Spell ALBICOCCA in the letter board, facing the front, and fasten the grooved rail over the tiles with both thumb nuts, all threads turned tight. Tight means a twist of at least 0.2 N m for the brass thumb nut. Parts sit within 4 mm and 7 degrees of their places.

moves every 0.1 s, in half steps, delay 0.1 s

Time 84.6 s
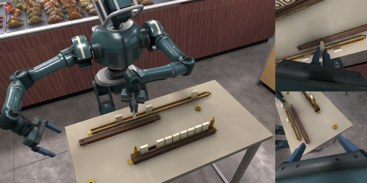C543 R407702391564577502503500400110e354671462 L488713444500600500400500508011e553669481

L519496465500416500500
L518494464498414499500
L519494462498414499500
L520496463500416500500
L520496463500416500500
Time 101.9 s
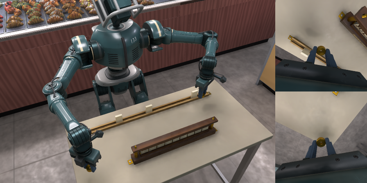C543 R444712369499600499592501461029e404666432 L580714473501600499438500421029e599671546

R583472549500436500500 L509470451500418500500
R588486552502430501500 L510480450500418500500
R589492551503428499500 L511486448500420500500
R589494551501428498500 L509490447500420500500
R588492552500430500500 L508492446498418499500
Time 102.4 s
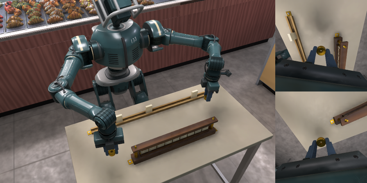C543 R470706384499600500595501531029e413663431 L583708457500600500518500402029e596670530

R586492551500438500500 L509494447498418499500
R581494548500450500500 L512496444500420500500
R562496536500466500500 L511494436500420500500
R540496523501480498500 L511494434499422497500
R519498512501492498500 L509494444499442497500
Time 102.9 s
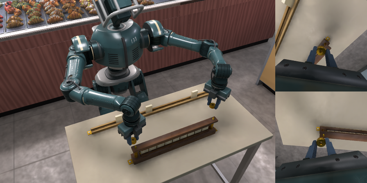C543 R489705395499600499575501567029e425662432 L586706441501600500581500442029e589669514

L506496459498464499500
L505498480498482499500
R500500500 L503498492500494500500
hold
hold
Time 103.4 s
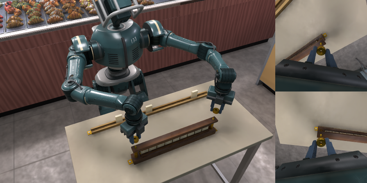C543 R490705395499600499574501567029e426662432 L587706435501600500590499457029e586668508

hold
hold
hold
L501500503
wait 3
R500518500500498500500 L500518500500498500500
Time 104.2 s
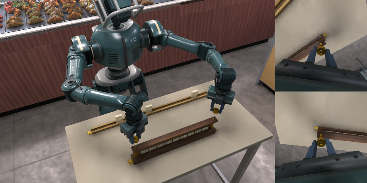C543 R490705395499600499574501567029e426662432 L587706435501600500590499457029e586668509

R500536500499496502500 L500536500
R498542499 L500542500500498500500
R500536500 L500538500
R499528502 L500528500
R500520500 L500520500
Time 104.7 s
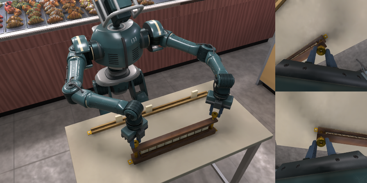C543 R489714395498600499573502568029e425666432 L587715435501600500591499458029e587672510

R500516500 L500514500
R500514500 L500514500
R500512500 L500512500
R500516500 L500512500
R500518500 L500508500
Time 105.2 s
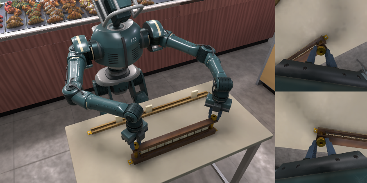C543 R489716395499600499573502568029e425667432 L587718435501600500591499458029e587673510

L500506500500498500500
hold
L500506500500500500500
R501504498501506498500 L500506500500508500500
R501504498501542498500 L500506500500544500500
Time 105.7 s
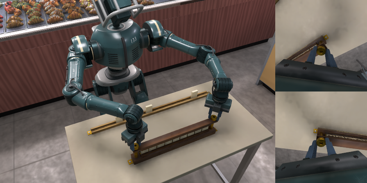C543 R489718395498600499573502568029e425668432 L586719435501600500591499458029e587674510

R501504498500582500500 L500506500500582500500
R503504499500600500500 L500506500500600500500
R503504499498604499500 L500506500500604500500
R503504499498606499500 L500504500500606500500
R503504499500606500500 L500504500500606500500
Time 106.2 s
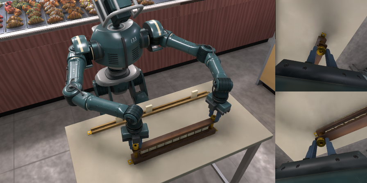C543 R489718395498600499600502506029e425669432 L587719435501600500543499410029e587673510

R503504499500606500500 L500504500500604500500
R503504499498606499500 L500504500500604500500
R503504499498604499500 L500504500500606500500
R503504499500604500500 L500504500500606500500
R503502499498606499500 L500504500500604500500
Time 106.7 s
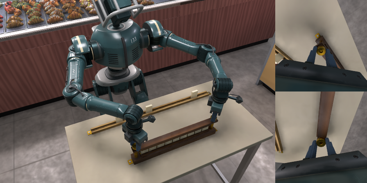C543 R489718395498600499552500414029e425670432 L587719435501600500440500420029e587672510

R503502499498606499500 L500504500500604500500
R504502498498604499500 L500504500500606500500
R504502498498604499500 L500504500500606500500
R504502498498604499500 L500504500500604500500
R502502497498606499500 L500504500500604500500
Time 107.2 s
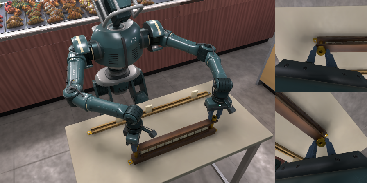C543 R489718395499600500467499406029e425670432 L586719435501600500400501496029e587671510

R502502497498606499500 L500504500500604500500
R502502497497604501500 L500502500500604500500
R502502497497604501500 L500502500500606500500
R502502497497606501500 L500502500500606500500e502490504
R502502497499606502500 L500502500500604500500
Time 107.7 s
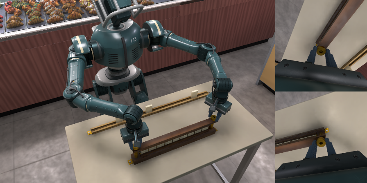C543 R489718395499600500403499475029e425671432 L586719435501600500441501581029e587670511

R502502497499606502500 L500502500500604500500
R502502497497606501500 L500502500500604500500
R502502497497604501500 L500502500500604500500
R501502498500604500500 L500502500500604500500
R501502498500606500500 L500502500500604500500
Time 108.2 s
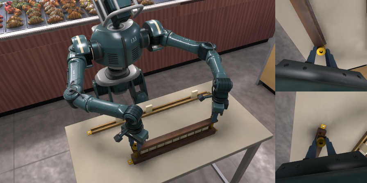C543 R489718395499600499432500574029e425673432 L586719435501600500544500590029e588669511

R501502498500606500500 L500502500500604500500
R501502498500598500500 L500502500500596500500
R501502498500562500500 L500502500500560500500
hold
R501502498500504500500
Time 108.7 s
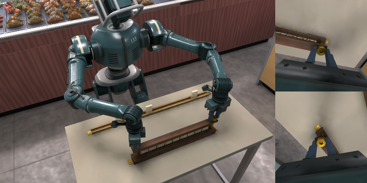C543 R489718395499600499502501600029e425674433 L586719435501600500594500535029e588668511

L500502500500500500500
R501502498500502500510 L500502500500500500510
R501502498500500500507 L500502500500500500507
hold
hold
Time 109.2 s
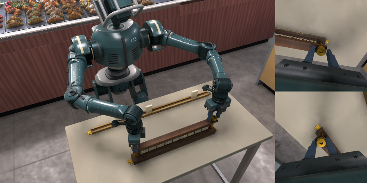C543 R489719395499600499502501600036e426674433 L586719435501600500594499535036e588669511

R500498500500494500500 L500498500500492500500
R500498500500458500500 L501500498500456500500
R500500500500418500500 L501500498500418500500
R500500500500400500500 L500500500500400500500
R500500500500396500500 L500500500500398500500
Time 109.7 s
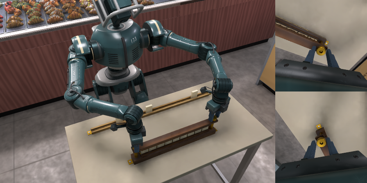C543 R489719395499600499471500596036e425674433 L587719435501600500578500563036e588669511

R500500500500396500500 L500500500500396500500
R500500500500396500500 L500500500500396500500
R500500500500396500500 L500500500500396500500
R500500500500396500500 L500500500500396500500
R500500500500396500500 L500500500500396500500
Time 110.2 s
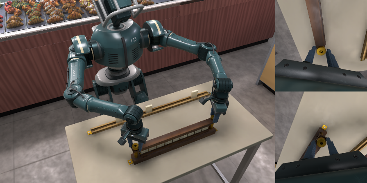C543 R489719395499600499404499529036e425672432 L587719435501600500491500600036e587669511

R500500500500398500500 L500500500500398500500
R500500500500396500500 L500500500500396500500
R500500500500396500500 L500500500500396500500
R500500500500396500500 L500500500500396500500
R500500500500396500500 L500500500500396500500
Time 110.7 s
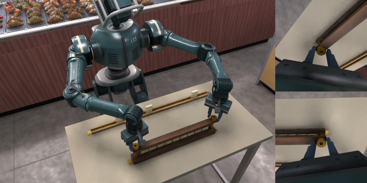C543 R489719395499600499423498437036e425670432 L587719435501600500412501548036e587670511

R500500500500398500500 L500500500500398500500
R500500500500398500500 L500500500500396500500
R500498500502396501500 L500500500500396500500
R500498500502396501500 L500500500500396500500
R500500500500396500500 L500500500500398500500e502494501
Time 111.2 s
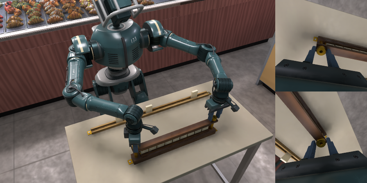C543 R489718395499600499510499400036e425669432 L587719435500600500412500453036e587671511

R500502500500396500500 L500500500500398500500
R500500500500396500500 L500500500500396500500
R501500498500396500500 L500500500500396500500
R500500500500396500500 L500500500500396500500
R500500500502398501500 L500500500500396500500
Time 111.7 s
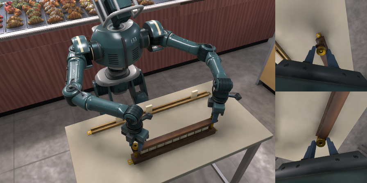C543 R490718395499600499592501462036e425668432 L587719435501600499499499400036e587671511

R500500500502398501500 L500500500500396500500
R500500500500396500500 L500500500500396500500
R500500500500396500500 L500500500502396501500
R500500500500404500500 L500500500502404501500
R500500500500440500500 L500500500500440500500
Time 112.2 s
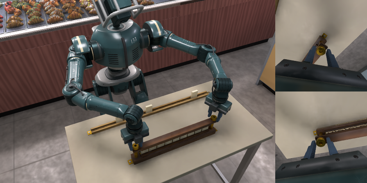C543 R489718395499600499588502547036e425668432 L587719435501600500577499436036e587672511

R500500500500478500500
L500500500500496500500
R500500500500500500481 L502500501500500500481
hold
L500500500
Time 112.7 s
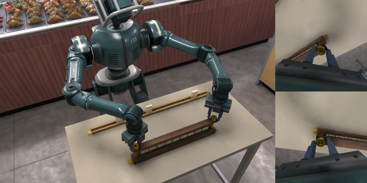C543 R490718395499600499572502569036e425668432 L586719435501600500591499459030e587673511

hold
hold
hold
R500500500500508500500 L500500500500508500500
R500500500500544500500 L500500500500544500500
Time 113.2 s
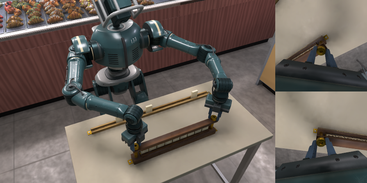C543 R489718395499600499573502568029e425668432 L586719435501600500591499458029e587673511

R500500500500582500500 L500500500500582500500
R500500500500600500500 L500500500500600500500
R502500501500604500500 L500500500500604500500
R502500501500604500500 L500500500500602500500
R502500501500604500500 L500500500500604500500
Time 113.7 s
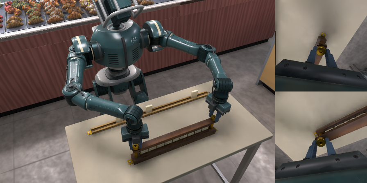C543 R489718395499600499600501494029e425668432 L587719435501600500532500405029e587672511

R502500501500602500500 L500500500500604500500
R502500501500602500500 L500500500500604500500
R503500499498604499500 L500500500500604500500
R503500499498604499500 L500500500500602500500
R503500499500604500500 L500500500500604500500
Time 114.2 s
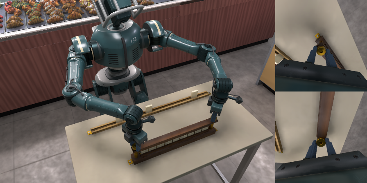C543 R489719395499600499559500419029e424669432 L587719435501600500448500415029e587671511

R503500499498604499500 L500500500500604500500
R504500498498604499500 L500500500500604500500
R504500498498604499500 L500500500500604500500
R504500498498604499500 L500500500500604500500
R504500498498604499500 L500500500500604500500
